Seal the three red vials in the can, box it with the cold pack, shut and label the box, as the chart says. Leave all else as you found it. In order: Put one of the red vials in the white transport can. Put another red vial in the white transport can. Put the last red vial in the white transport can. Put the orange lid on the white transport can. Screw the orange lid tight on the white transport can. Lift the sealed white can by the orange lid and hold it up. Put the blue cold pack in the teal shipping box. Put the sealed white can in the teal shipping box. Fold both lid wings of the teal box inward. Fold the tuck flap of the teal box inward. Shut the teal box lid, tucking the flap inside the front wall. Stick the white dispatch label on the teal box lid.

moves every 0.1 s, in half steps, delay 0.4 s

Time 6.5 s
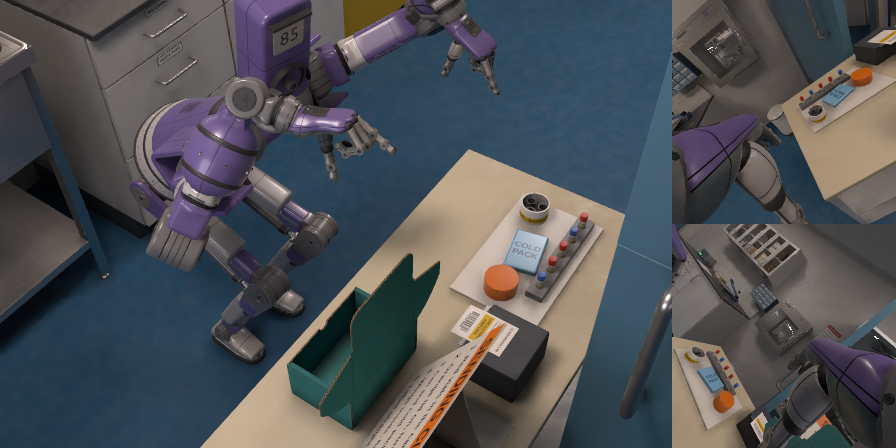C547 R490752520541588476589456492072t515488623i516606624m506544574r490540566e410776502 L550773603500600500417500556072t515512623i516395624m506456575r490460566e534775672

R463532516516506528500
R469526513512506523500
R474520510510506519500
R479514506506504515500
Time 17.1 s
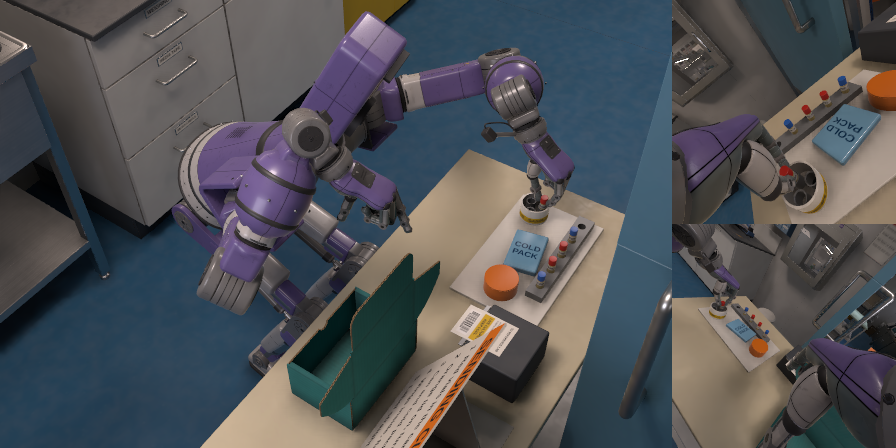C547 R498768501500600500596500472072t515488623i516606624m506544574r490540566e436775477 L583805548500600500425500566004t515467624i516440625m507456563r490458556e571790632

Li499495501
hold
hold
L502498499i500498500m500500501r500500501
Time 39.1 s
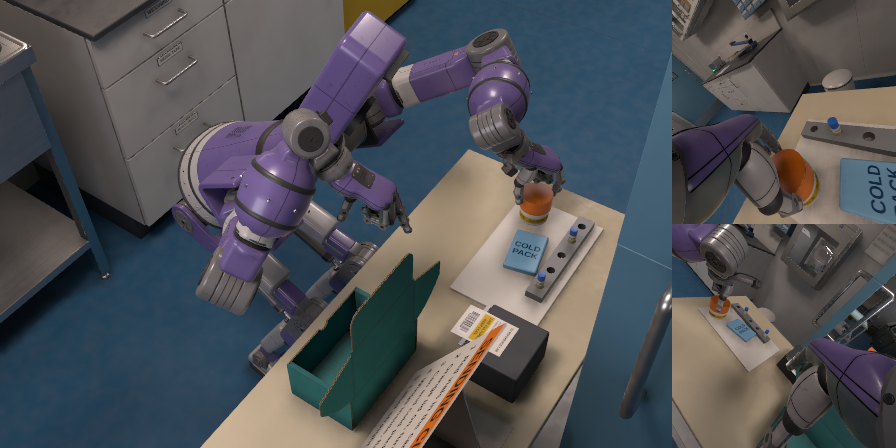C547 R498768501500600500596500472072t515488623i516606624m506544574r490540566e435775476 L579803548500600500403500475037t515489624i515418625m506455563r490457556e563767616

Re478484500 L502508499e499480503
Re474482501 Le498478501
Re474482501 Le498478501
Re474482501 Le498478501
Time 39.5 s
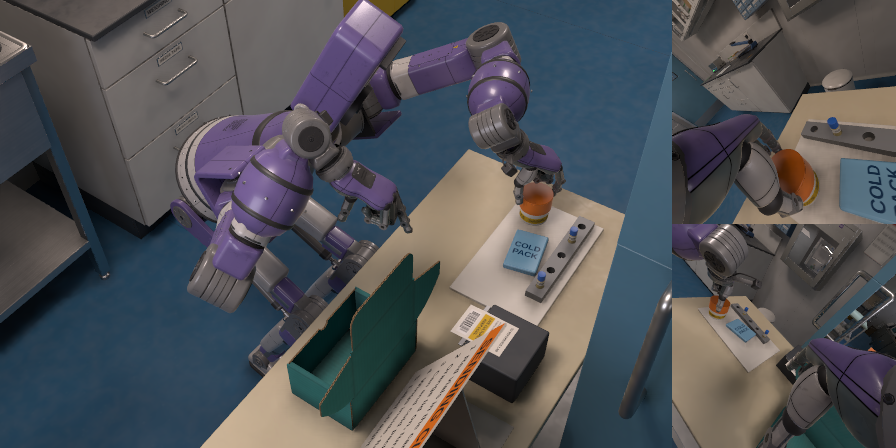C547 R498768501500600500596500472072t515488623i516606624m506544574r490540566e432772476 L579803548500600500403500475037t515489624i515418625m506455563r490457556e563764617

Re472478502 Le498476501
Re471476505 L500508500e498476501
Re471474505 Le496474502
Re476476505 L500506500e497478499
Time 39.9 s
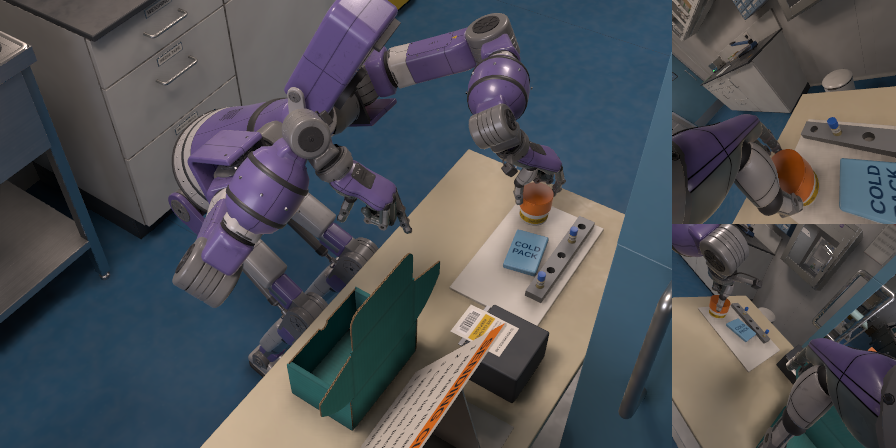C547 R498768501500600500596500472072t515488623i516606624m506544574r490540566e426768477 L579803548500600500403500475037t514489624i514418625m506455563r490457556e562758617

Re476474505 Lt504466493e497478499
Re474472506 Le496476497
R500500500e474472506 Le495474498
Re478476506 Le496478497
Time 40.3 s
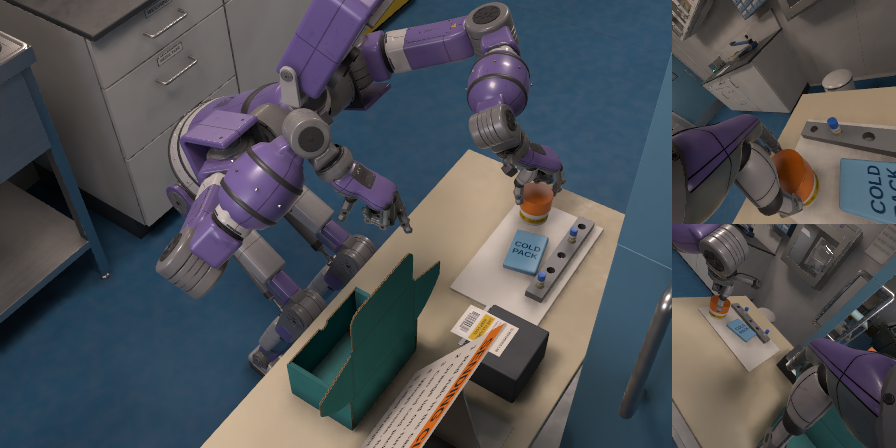C547 R498768501500600500596500472072t515488623i516606624m506544574r490540566e421762478 L579803548500600500403500475037t514489624i514418625m506455563r490457556e561752617

R500500500e484480503 Le496484497
R500498500e487482504 L500504500e498488496
Re488486503 Le499490498
hold
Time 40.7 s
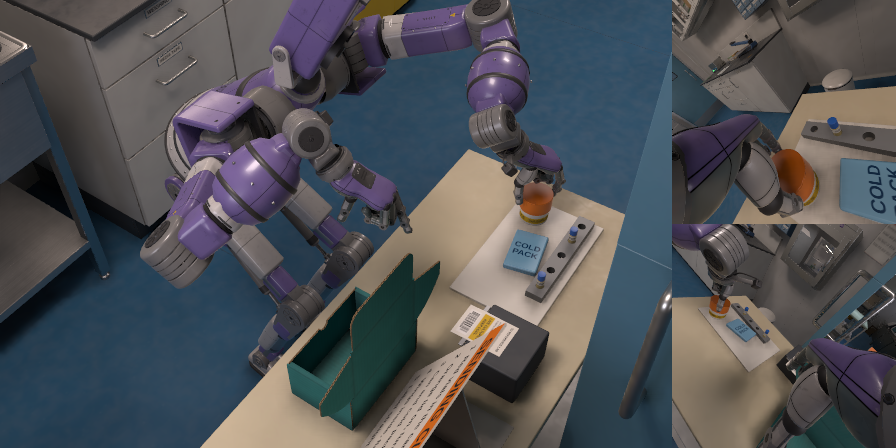C547 R498768501500600500596500472072t515488623i516606624m506544574r490540566e416757479 L579803548500600500403500475037t515489624i514418625m506455563r490457556e560747617

Re495490503 Le498494496
L500502500
hold
hold
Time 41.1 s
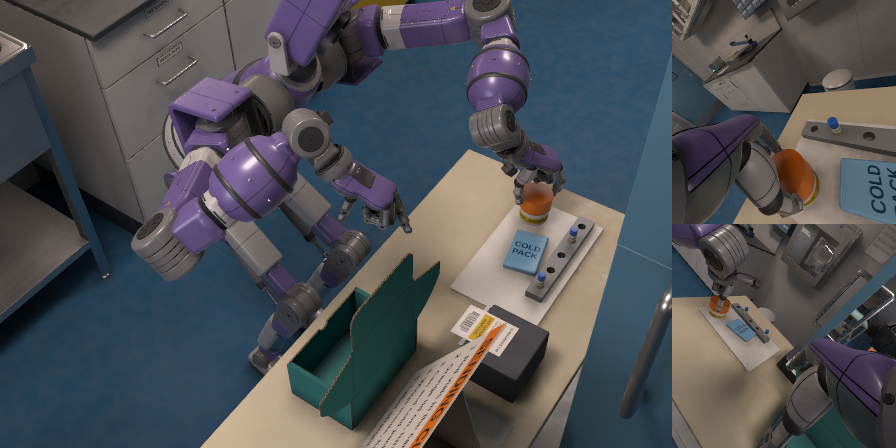C547 R498768501500600500596500472072t515488623i516606624m506544574r490540566e414754479 L579803548500600500403500475037t515489624i514418625m506455563r490457556e560744617

L500504500500506500500
Rt500506501i499495501 L500506500500542500500
Rt500511501i499489501 L500508500500580500500e512502570
Rt500508502i500492502r500500499 L500508500500600500500e511504586
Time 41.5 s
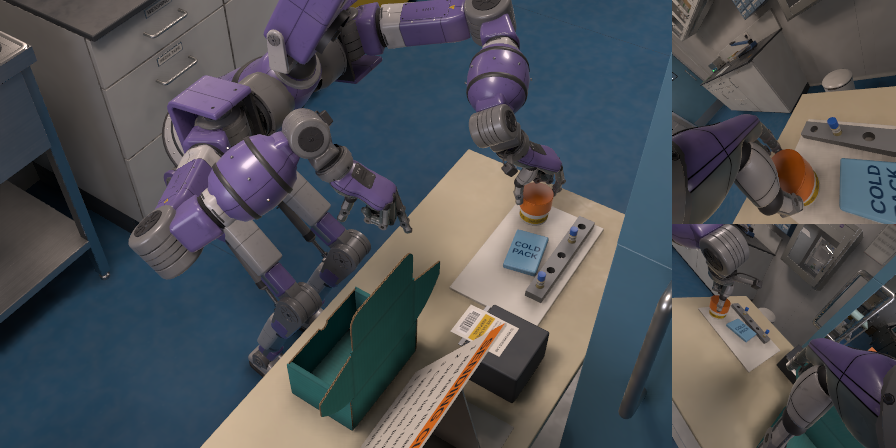C547 R498768501500600500596500472072t515488623i516606624m506544574r490540566e413753480 L579803548500600500403500475037t515489624i514418625m506455563r490457556e560744617

Rt500517502i500483502m500500498r500500498 L499508498500604500500e507512588
Rt500503500i500498500m500500501r500501500 L499508498501606502500e504522587
Rt500510501i500489501m500500499r500501499 L498508501499606503500e500522573
Rt500494499i500506499m500500501r500500501 L498508501498598501500
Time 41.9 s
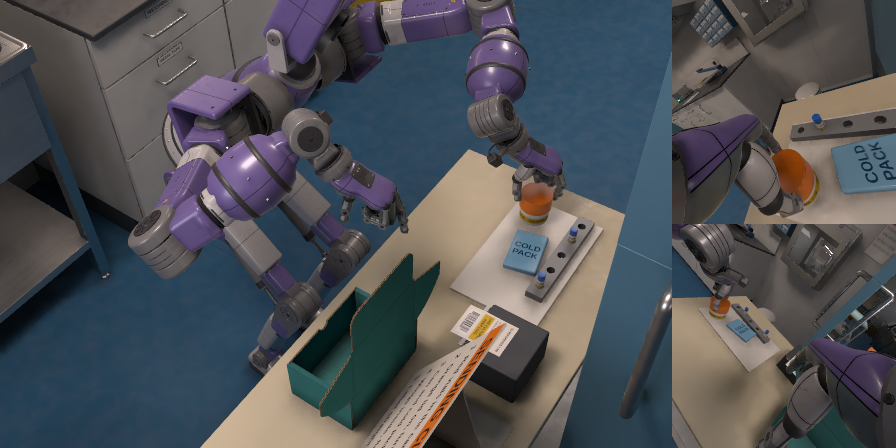C547 R498768501500600500596500472058t515497624i515596625m506544574r490540566e413752480 L579803548500600500402500522037t516489624i514418625m506455563r490457556e562744629

Rt500496499 L498506501498590501500
L500506500498586501500
L500506500500586500500
L500506500500588500500e507544479
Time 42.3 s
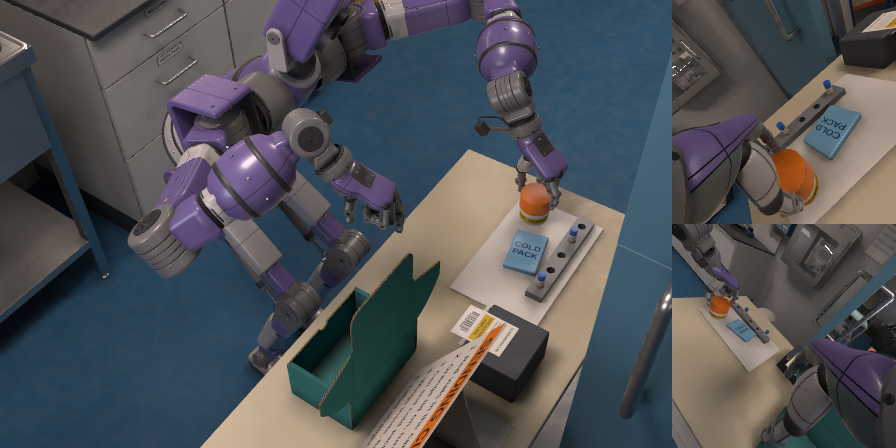C547 R498768501500600500596500472046t515505626i515588627m506544573r490541565e413753480 L579804548500600501444500583037t515489624i514418625m506455563r490457556e562747643

L500508500501592502500
L500508500499598503500t501466492
L500506500498604501500
L500506500500604500500
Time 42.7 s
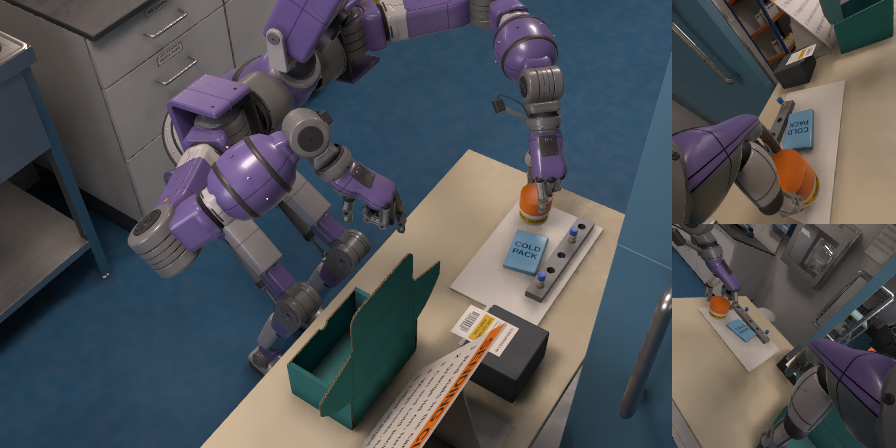C547 R498768501500600500596500472054t515499624i515594626m506544574r490540566e413752480 L579804548501600501504499600037t516489624i514418625m506455563r490457556e563754643

L500508500500604500500e489502381
L498508501501604502500e475490370
L500506500502600499500e461488365
R502500499 L500506500502592499500
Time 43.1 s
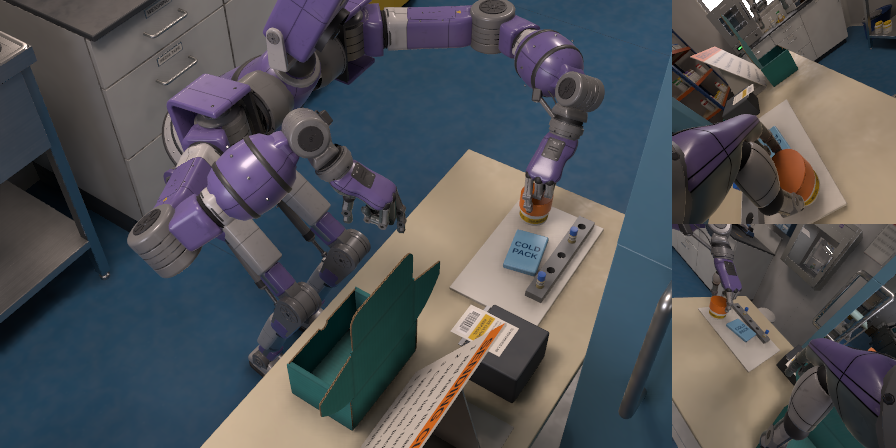C547 R498768501500600500596500472055t515499624i515594626m506544574r490540566e413752480 L579804548500600500570500571037t516489624i514418625m506455563r490457556e563761627

R510502506511504495500 L497496499502564499500
R521502516521508488500 L499484498502524499500e475480459
R530504525531512481500 L500466500502472499500e517466539
R535504530536514478500 L498450501502430499500e542464604
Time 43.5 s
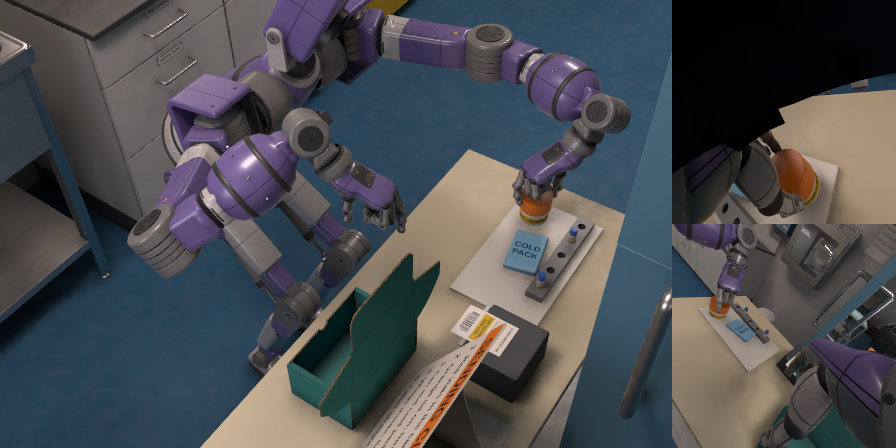C547 R498768501500600500596500471055t515499624i515594626m506544574r490540566e413752480 L579804548500600499600500502037t515489624i514418625m506455563r490457556e556758600

R538506533540516476500 L493446503500406500500e547474639
R542510535542516473500 L487444500498394501500e535474650
R542512535542516473500 L479444497497390499500
R544516536542518473500 L468448498498388501500
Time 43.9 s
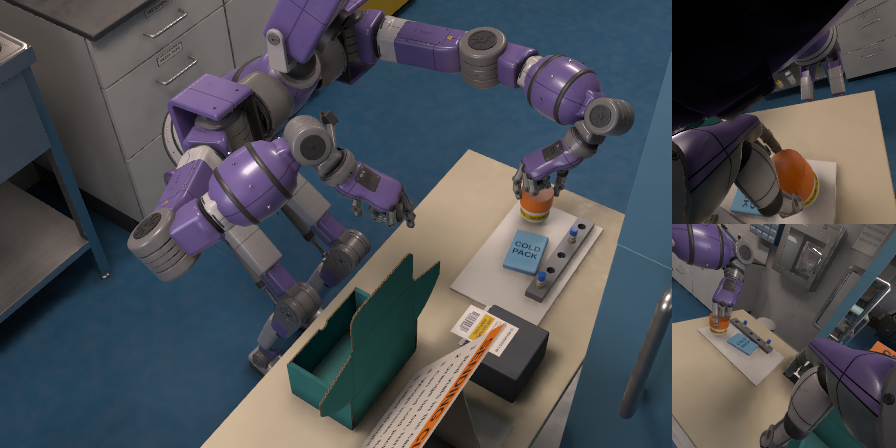C547 R504768506513597519593495464055t515499624i515594626m506544574r490540566e412755480 L579798548501600501598499520037t515489624i514418625m506455563r490457556e558753604

R544518536541518474500 L464454500496394502500e491458606
R542520537541516475500 L463460498496400500500e483448584
R539520534538514477500 L463466498496408500500e477440558
R538522533534514479500 L461470497497414499500
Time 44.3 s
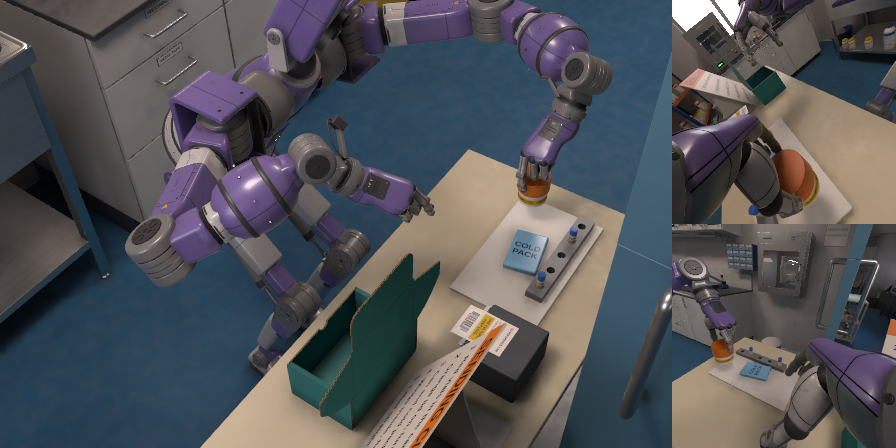C547 R514770515534583544586491450055t515499624i515594626m506544574r490540566e410759480 L575788548501600502555498583037t515489624i514418625m506455563r490457556e562747632

R539526534534514479500 L462474499498416501500e480452514
R540526536534514479500 L462478499498414501500e492478493
R540526536532512480500 L462480496500410500500e505498469
R539526534531512481500 L462480496500406500500e512510437
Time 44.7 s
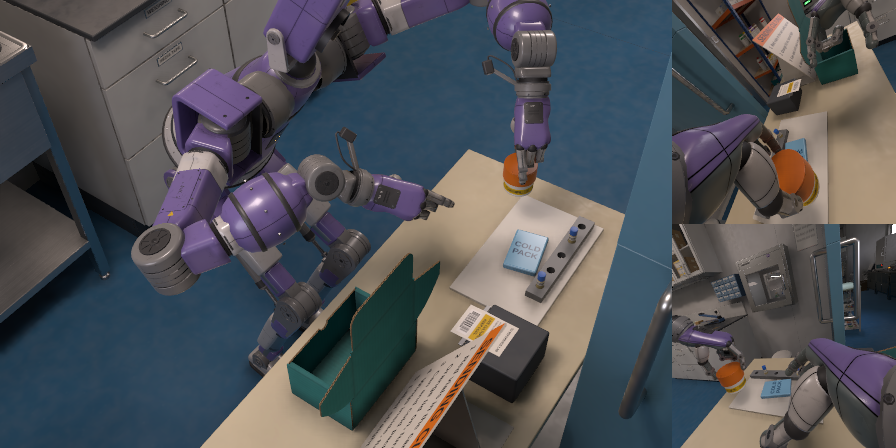C547 R524774523552561560579493439055t515499624i515594626m506544574r490540566e412765479 L567781548501600501488499599037t515489624i514418625m506455563r490457556e558734645

R532522529527512482500 L461482497500396500500e506502412
R524516522520510486500 L461486497500388500500e489476394
R524512522512506492500 L465490497500384500500e470456388
R528512526 L473492500502384499500e458452391
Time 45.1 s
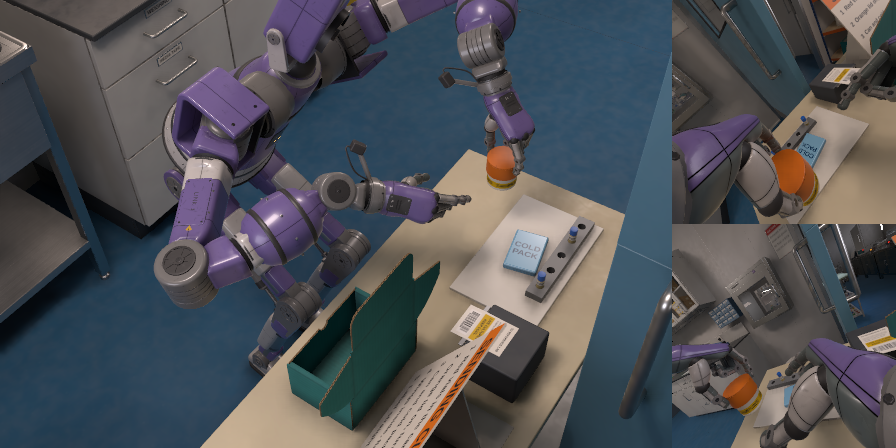C547 R533779531565537567572498431055t515499624i515594626m506544574r490540566e420777480 L559776548500600501430499572037t515489624i514418625m506455563r490457556e558732639

R532512529 L483496502503386501500e458468400
R533512531 L489498501503384501500e452468410
R534512533 L494500501503384501500e450472420
R533512531 L498498501503388501500e448472434
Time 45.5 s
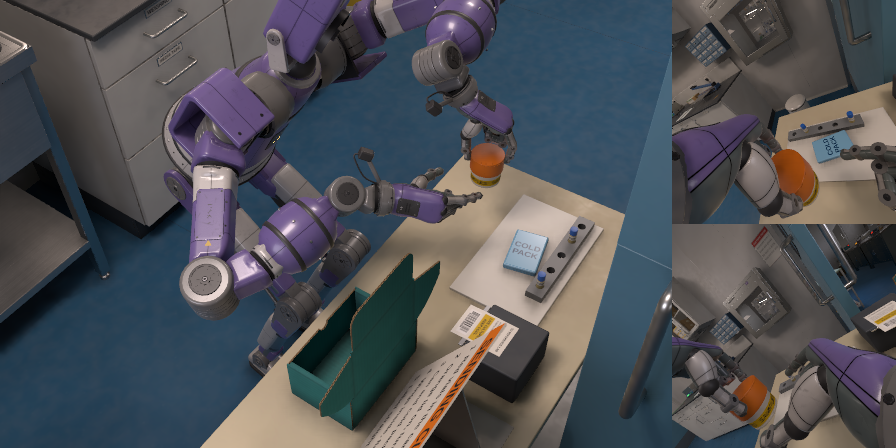C547 R540781537570526567569500428055t515499624i515594626m506544574r490540566e428788482 L551774547500600499401500487037t515489624i514418625m506455563r490457556e553725618

R529512528 L500498500502420499500e461480457
R522510523t500501500 L500498500500466500500
R514504515t500505500i500497500 L498500501500492500500
hold
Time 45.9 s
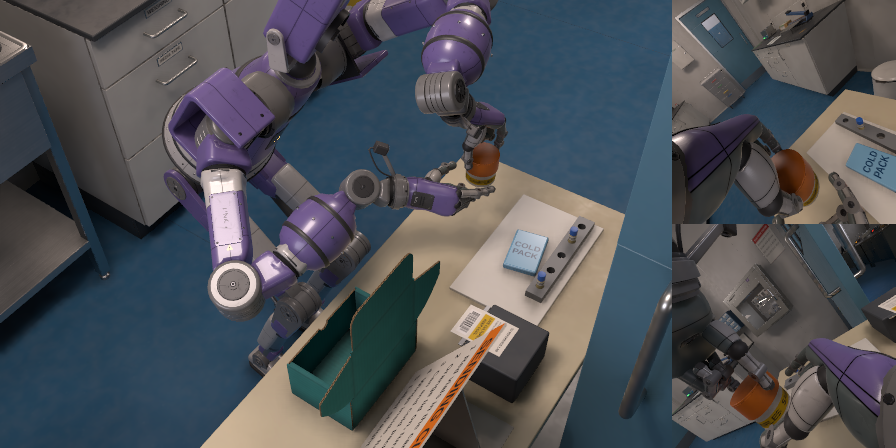C547 R546784543570526567569500428055t515499624i515594626m506544574r490540566e439793485 L550774548500600500436500423037t515489624i514418625m506455563r490457556e543719601

R500500500t500505500i500497500
Rt500505500i500497500 L499498498500502500500
Rt500505500i500497500
Rt500505500i500497500
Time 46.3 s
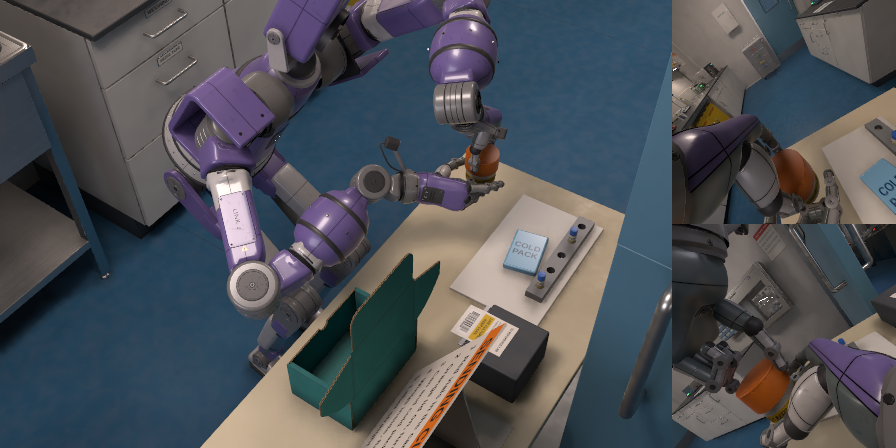C547 R549785547570526567569500428050t515503624i515592626m506544574r490540566e443796487 L550774548500600500449500414037t515489624i514418625m506455563r490457556e541718599

Rt500504500i500497500 L500500500
Rt500504500i500496500
Rt500504500
Rt500504500i500496500
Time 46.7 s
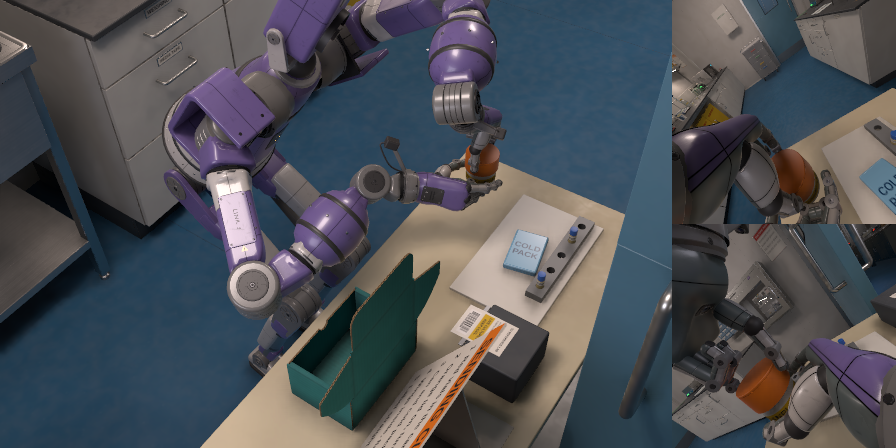C547 R549785547570526567569500428041t515510624i515588626m506544574r490540566e443796487 L550774548500600500449500414037t515489624i514418625m506455563r490457556e541718599

Ri500496500
Rt500498500i500496500
Ri500496500
Rt500502500i500498500
Rt500516498i501486498m500500499r500500498
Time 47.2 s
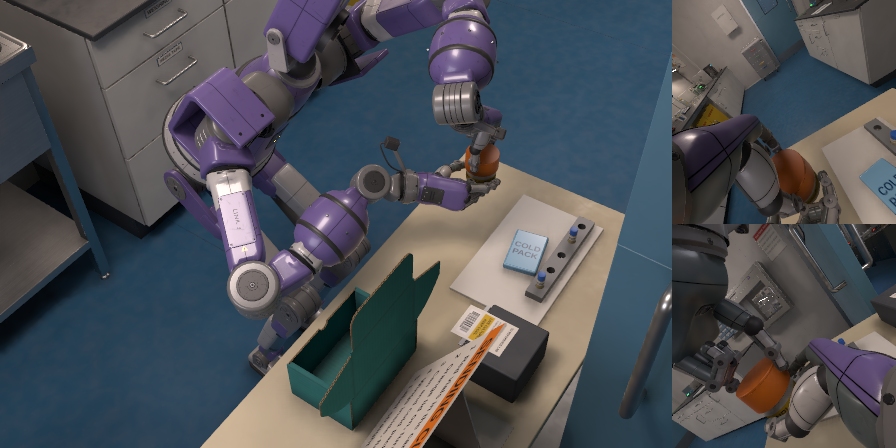C547 R549785547570526567569500428036t515513624i515584626m506544574r490540566e443796487 L550774548500600500449500414037t515489624i514418625m506455563r490457556e541718599

Rt502528495i503475495m500500497r500500497
Rt503533492i504468492
Rm500500497r500500497
Rt503534492i503466491m500500497r500500497
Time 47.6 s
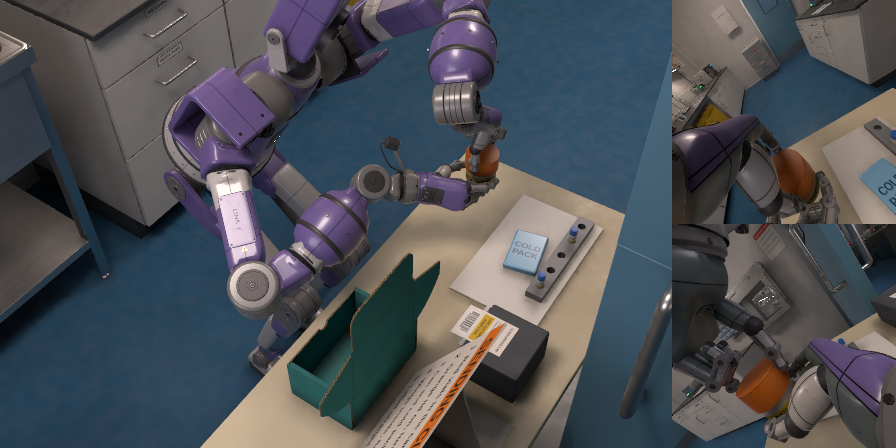C547 R549785547570526567569500428034t515513624i515580626m506544574r490540566e443796487 L550774548500600500449500414037t515489624i514418625m506455563r490457556e541718599

Rm500500497
Rm500500497r500501497
hold
Rt503534491i504467491m500500497r500501497
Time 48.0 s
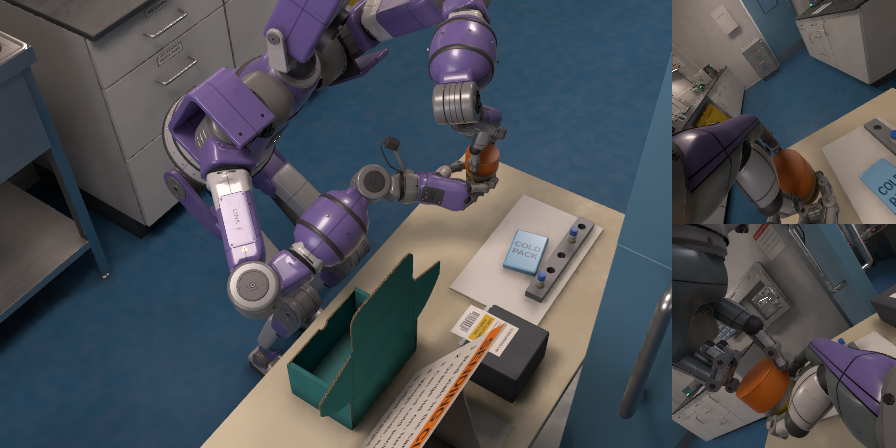C547 R549785547570526567569500428032t515515624i516580625m506544570r490540562e443796487 L550774548500600500449500414037t515489624i514418625m506455563r490457556e541718599

hold
Rm500500497r500501498 L500500500500514500500
L500500500500554500500e506486530
Rm500501498r500501499 L500500500500592500500
L500500500500612500500
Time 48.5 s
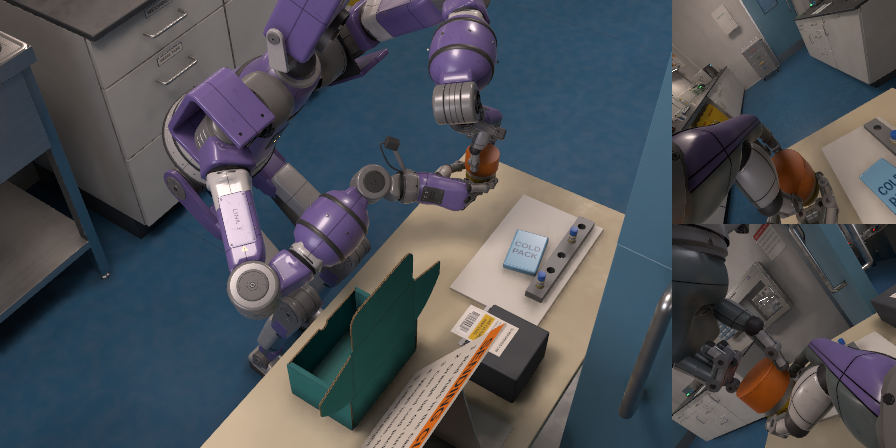C547 R549785547570526567569500428032t515514624i515579625m506544565r490541558e443796487 L550774548500600500448500414037t514489624i515418625m506455563r490457556e541718599

L500500500500612500500
L500502500501612502500e553536587
L498502501499614503500e565572588
L500502500498614501500e560584591
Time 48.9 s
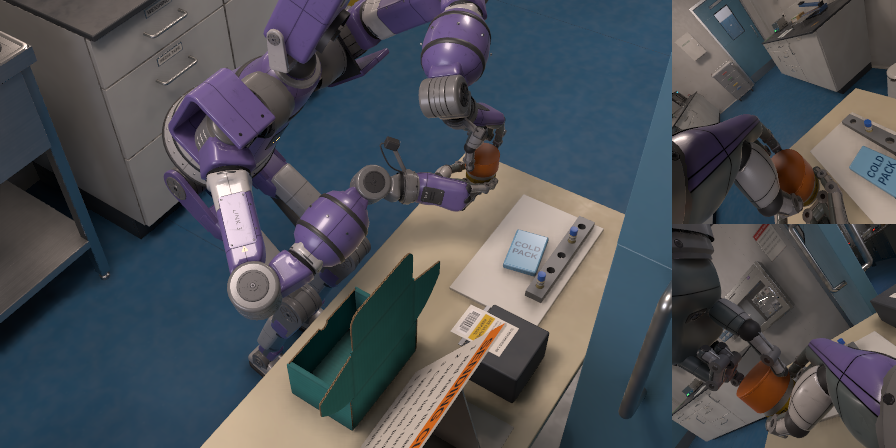C547 R549785547570526567569500428032t515515624i514579625m506545563r490542557e443796487 L550774547500600500410500456037t515489624i514418625m506455563r490457556e544716608

L500502500498614501500e548590586
L500500500498612501500
L501502502498614501500
L501502502499612503500
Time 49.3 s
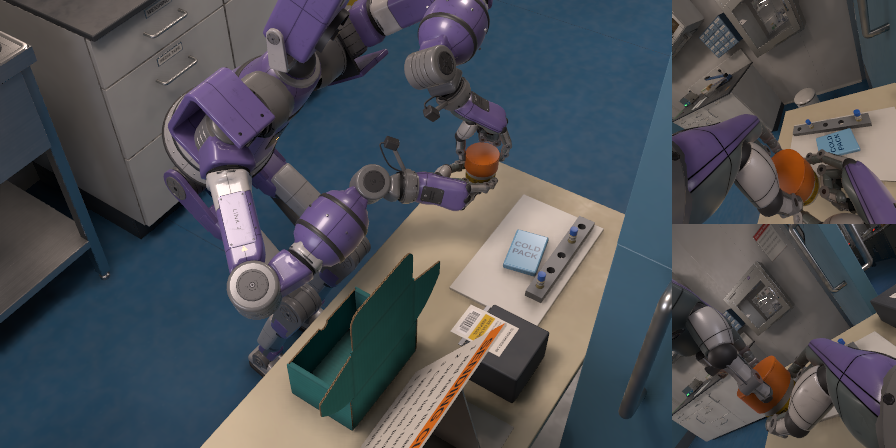C547 R549785547570526567569500428033t515515624i514579625m506545563r490542556e443796487 L550774547500600500407500538037t515489624i514418625m506455563r490457556e556728627

L500502500501606502500
L500502500499606503500
L500500500499608503500e510538480
L500502500501610502500
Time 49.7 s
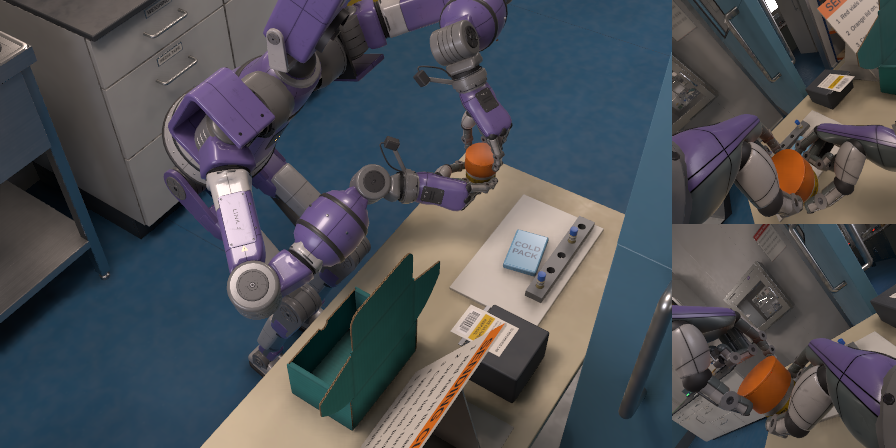C547 R549785547570526567569500428033t515514624i514579625m506545563r490542556e443796487 L550774547501600500456500590037t515489624i514418625m506455563r490457556e561742641

L500502500501612502500e505524433
L500502500501614502500
L500500500500614500500e492498402
L500500500500614500500
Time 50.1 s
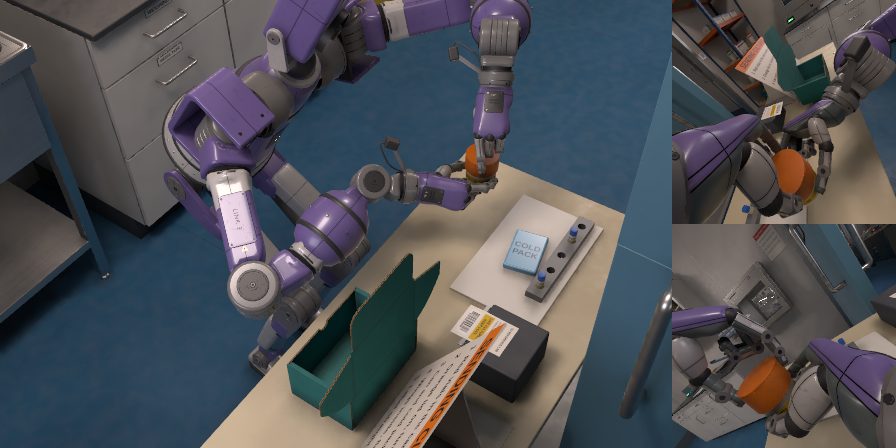C547 R549785547570526567569500428033t515514624i514579625m506545563r490542556e443796487 L550774547501600500533500594037t515489624i514418625m506455563r490457556e563751637

L500502500500610500500e476484396
L500502500502594499500e472472416
Re500496500 L497500499501576497500e470444443
L497500499501570497500e461412457
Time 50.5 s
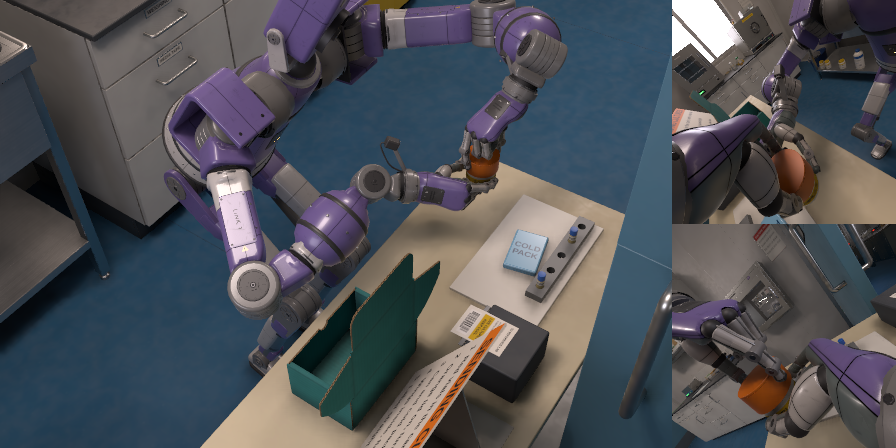C547 R549785547570526566569500428033t515515624i514579625m506545563r490542556e443796487 L550774548500600500592500539037t515489624i514418625m506455563r490457556e562752618

L498502501501566497500e451400459
L500500500501564497500e436398455
Rt502534491r500501499 L503500501501566497500e425408450
L504498503499558498500e432430455
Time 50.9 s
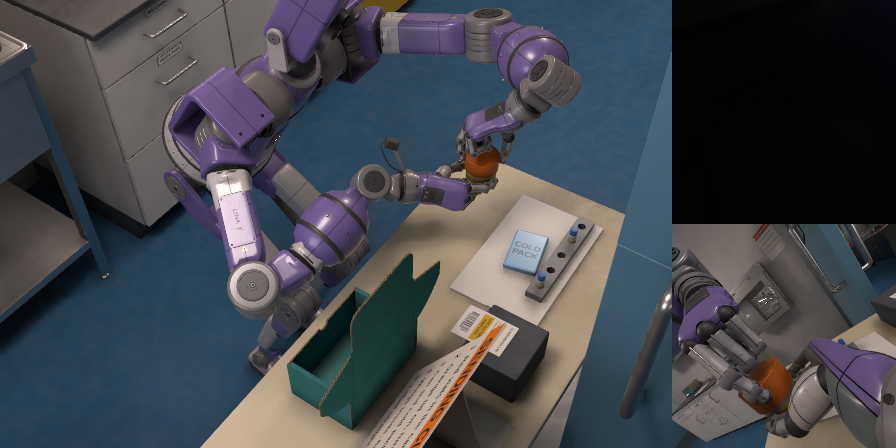C547 R549785547570526567569500428033t515514624i514579625m506545563r490542556e443796487 L550775547499600500594501467037t515490624i514419625m506455563r490457556e555741604

L504500503499534498500
hold
hold
hold
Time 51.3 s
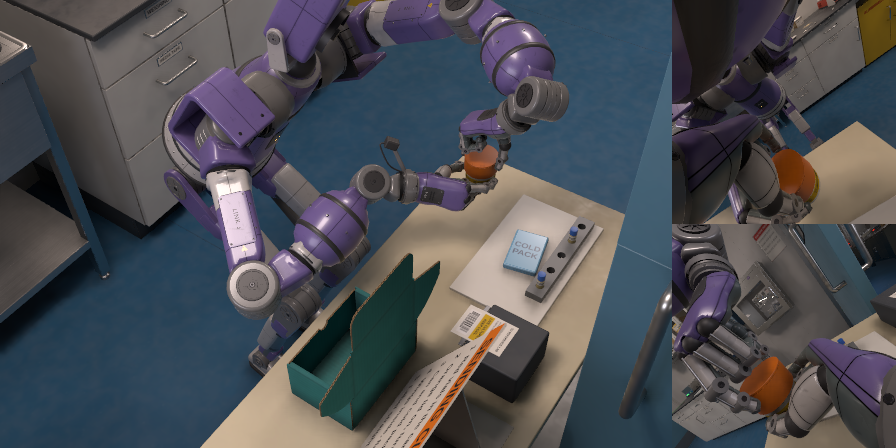C547 R549785546570526567569500428033t515515624i514579625m506545563r490543556e443796487 L550775547499600500573501432037t515489624i514419625m506455563r490457556e541723594

Lt501477497i503523496
Lt500495500i500505500
Lt500501500i500499500
Lt500501500i500499500
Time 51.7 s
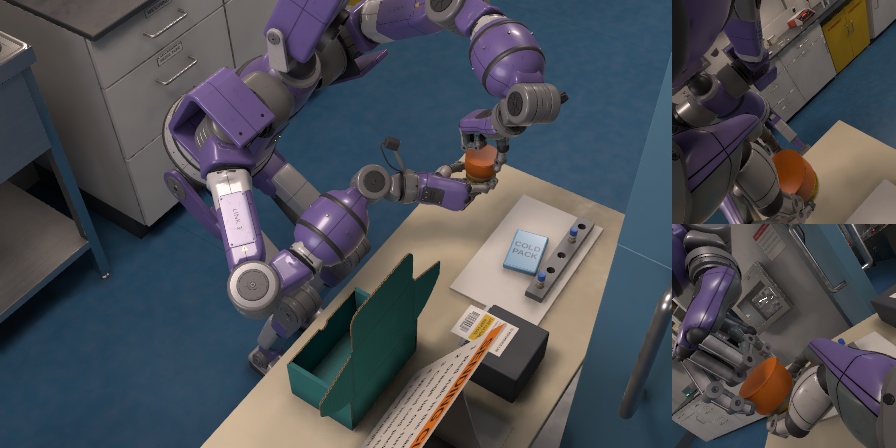C547 R549785547570526567569500428033t514515624i514579625m506545563r490543556e443796487 L550775548500600500566500425037t515489624i514419625m506455563r490457556e540722594

Lt500501500i500498500
Lt500502500i500498500
Lt500507500i500494500m500501503r500501502
Lt500505500i500494500m500500506r500501505
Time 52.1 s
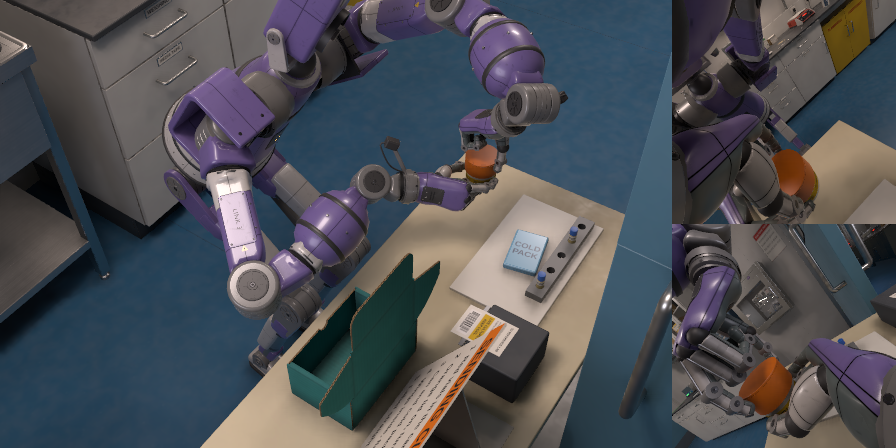C547 R549785547570526567569500428032t514515624i514579625m506545563r490543556e443796487 L550775548500600500566500425041t515492624i514416625m506455563r490457556e540722594

Lt500502500i500497500m500500506r500501506
Lm500500506r500501506
L500500500500486500500i501501500m500501505r500501505
L500500500500446500500t500499500m500501504r500501504e530514530
L500500500500408500500m500500503e556528564
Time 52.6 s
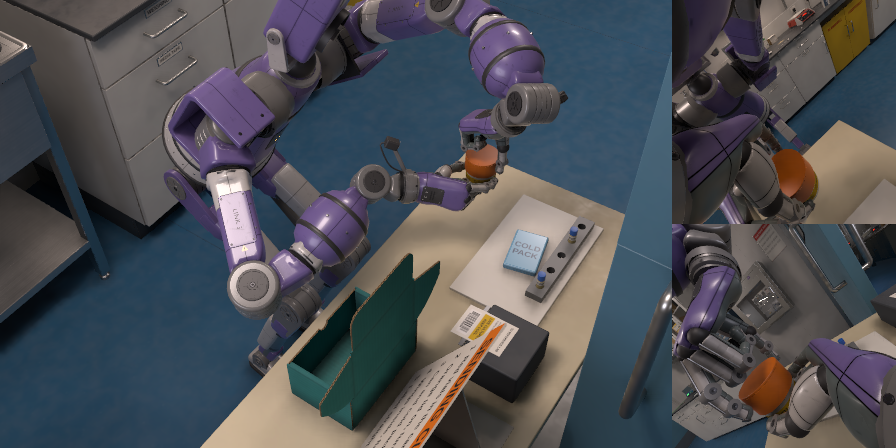C547 R549785547570526567569500428032t514515624i514579625m506545563r490543556e443795487 L550775548500600500566500425049t515497624i514410625m506456568r490458560e540722594

L501502502501390502500e565534588
L501500502501388502500e560534602
L498498501500386500500e554536612
L498498501498386501500e545540616
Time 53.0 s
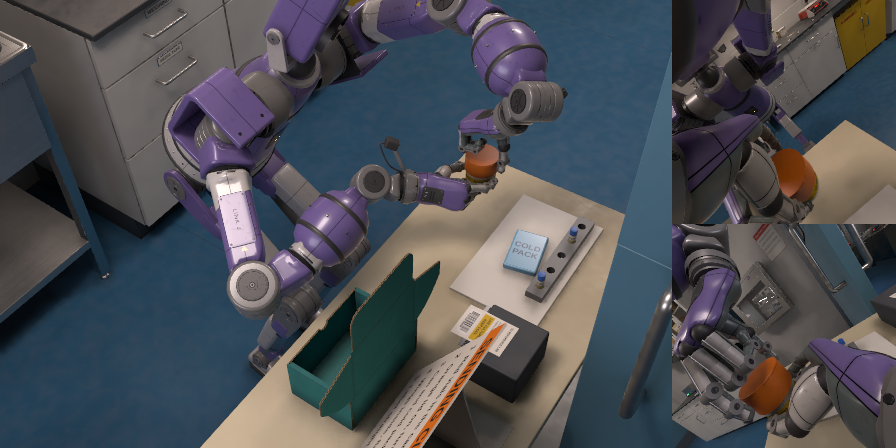C547 R549785546570526567569500428032t514515624i514579625m506545563r490543556e443795487 L550775547501600500584499445047t515496624i515411625m506457573r490460565e546725600

L500500500498388501500e533544610
L502500499498386501500e522538600
L500498500498388501500e507520592
L499496498496390500500
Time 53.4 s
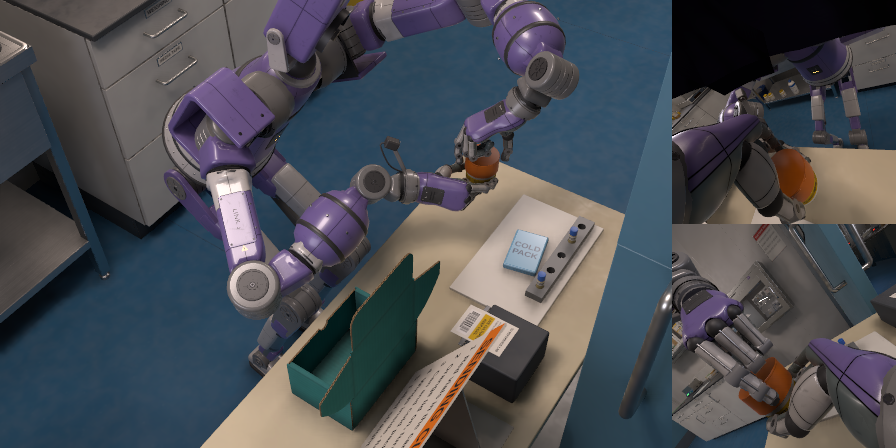C547 R549785547570526567569500428032t514515624i514579625m506545563r490543556e443796487 L550775548501600501597499523047t515496624i515411625m506456574r490460566e557732622

L499498498497396499500
L500498500497402499500
L498500501497406499500e479460517
L498500501498408501500e491480495
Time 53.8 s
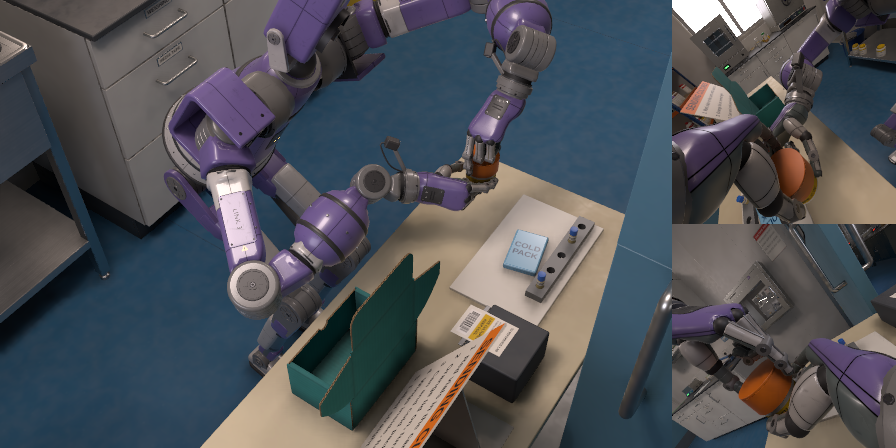C547 R549785547570526567569500428032t514515624i514579625m506545563r490543556e443796487 L550775548500600502548499588047t515496624i515411625m506456574r490460566e559735641

L500500500500406500500e505500469
L501500497500398500500e511510441
L501500497499390498500e513516416
L502500499501388497500e501502402
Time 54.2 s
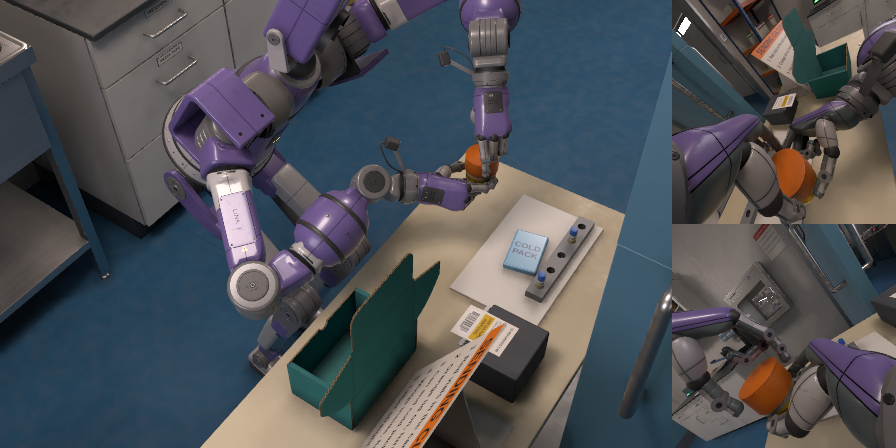C547 R549785547570526567569500428032t514515624i514579625m506545563r490543556e443796487 L550775548500600501471499596047t515496624i515411625m506456574r490460566e555728645

L500500500502388499500
L499500498502390499500e468462402
L500500500502388499500
L498500501502388499500e464480411
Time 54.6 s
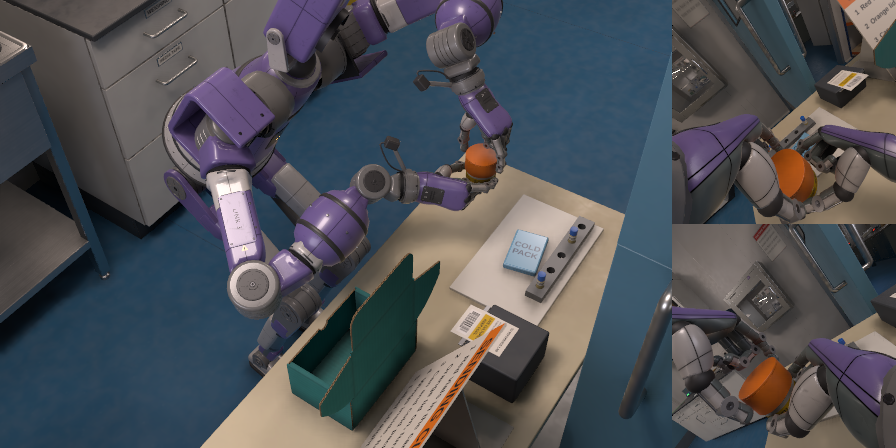C547 R549785547570526567569500428032t514515624i514579625m506545563r490543556e443796487 L550775547499600500412500547047t515496624i515411625m506456574r490460566e557730630

L498502501504390500500e455474420
L498500501504388500500e449470427
L498498501502410499500t500494500i500505500e458476449
L500498500499454498500
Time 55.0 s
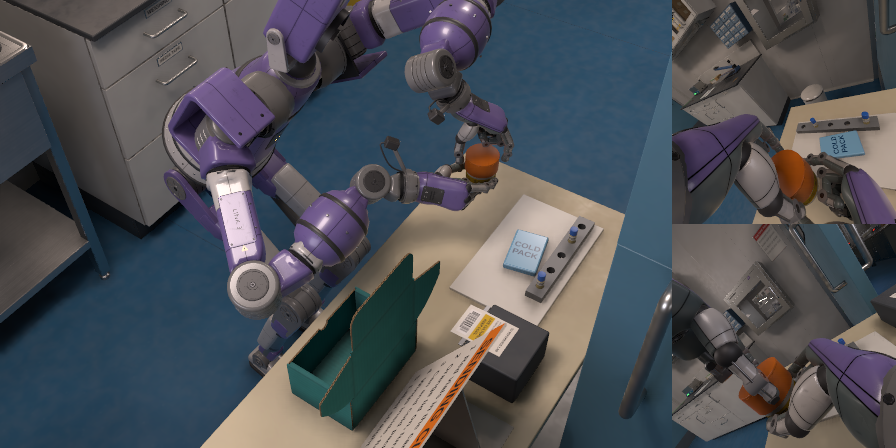C547 R549785547570526567569500428032t514515624i514579625m506545563r490543556e443795487 L550775547499600499403499477047t515496624i515411625m506456574r490460566e550724611

Li500505500
Lt500495500i500505500
Lt500500501i499501500
Lt501488500i501511500m500500499r500500499
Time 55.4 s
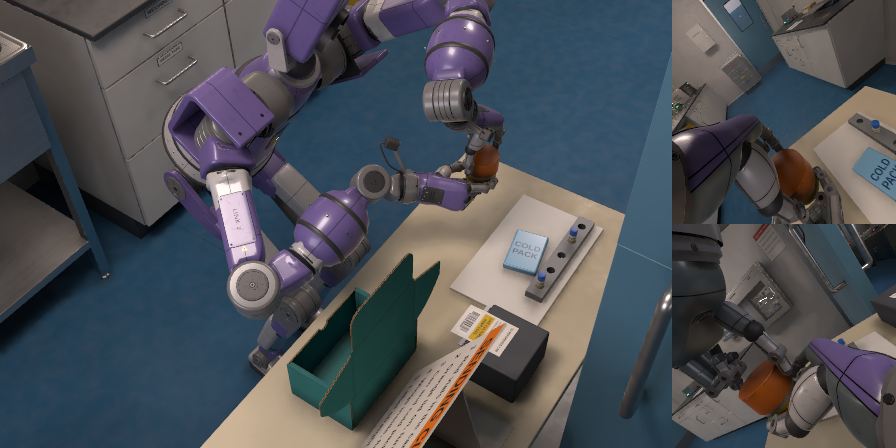C547 R549785546570526567569500428032t514515624i514579625m506545563r490543556e443796487 L550775547500600500441500419043t515493624i515413625m506456574r490460566e542719600

Lt502476497i502523497m500500497r500500497
Lt503465493i504533493
Lm500500497r500500497
Lt503466492i503534492m500500497r500500497
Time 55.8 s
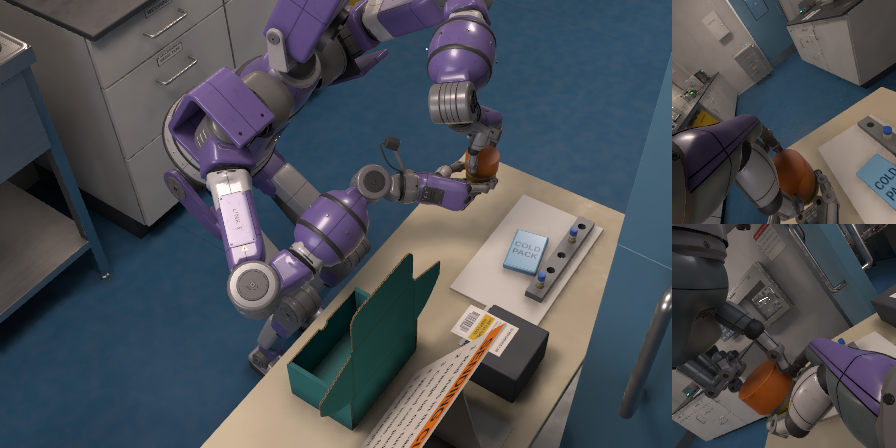C547 R549785547570526567569500428032t514515624i514579625m506545563r490543556e443795487 L550775547500600500443500418040t515491625i515416625m506456574r490460566e542719600

Lm500500497
Lm500500497r500500497
hold
Lm500500497r500499497
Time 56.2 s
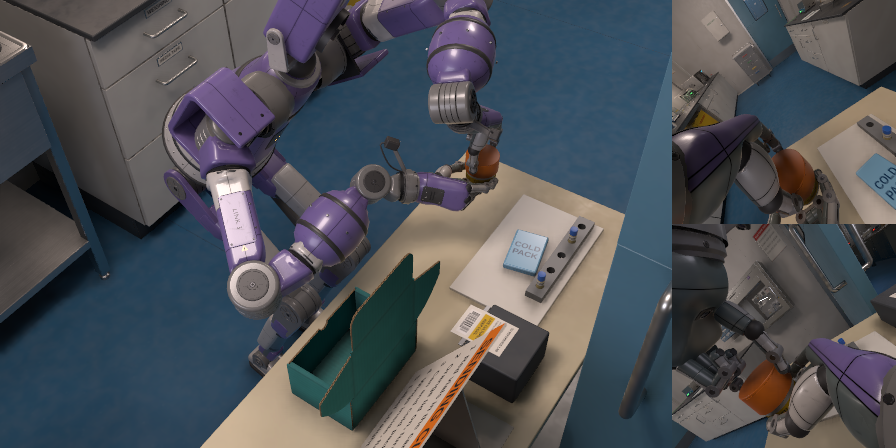C547 R549785547570526567569500428032t514515624i514579625m506545563r490543556e443795487 L550775547500600500443500418036t515488625i517418626m506456570r490460562e542719600

hold
L499502503
Lm500500497r500499498
hold
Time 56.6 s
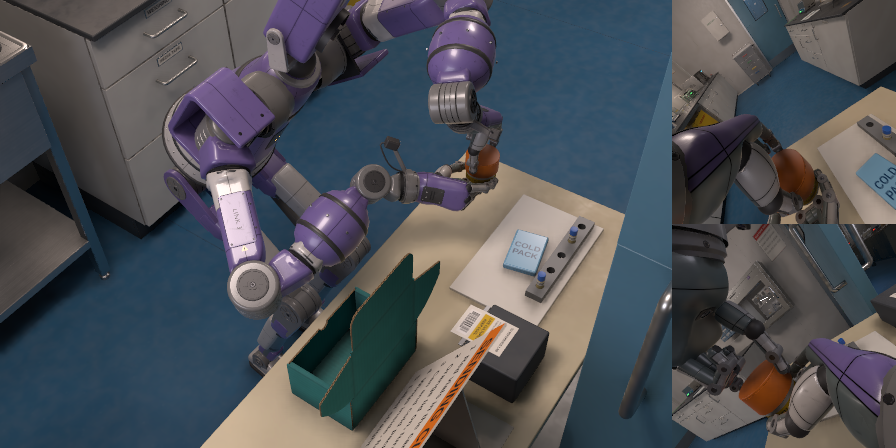C547 R549785547570526567569500428032t514515624i514579625m506545563r490543556e443795487 L550775547500600500443500418036t515488624i516418625m506456567r490459559e542719600

L500500500
hold
L500500500500504500500
L500502500500538500500
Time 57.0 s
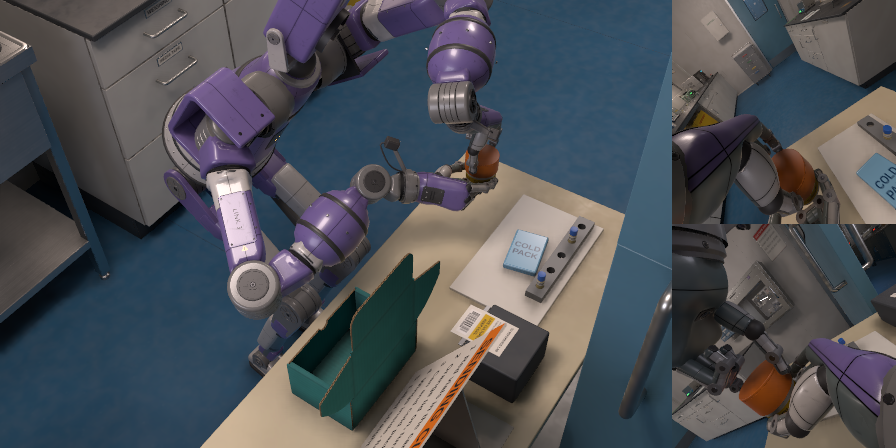C547 R549785547570526567569500428032t514515624i514579625m506545563r490543556e443796487 L550775548500600499442500418036t515488624i516418626m506456564r490458556e542719600

L500502500500578500500e512486543
L501500502502596499500
L500500500502602499500
L500502500500602500500
L499502498500604500500e551546582
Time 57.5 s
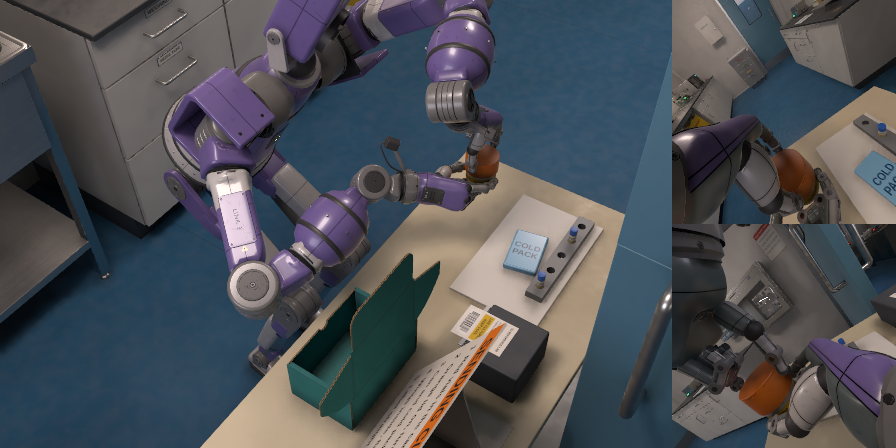C547 R549785546570526567569500428032t514515624i514579625m506545563r490543556e443796487 L550775547500600499428500431036t516488624i516418625m506456563r490458556e544718604

L500500500498604501500e555570582
Rt505534491 L500502500499602503500e551580582
L500502500500604500500
L500502500500604500500
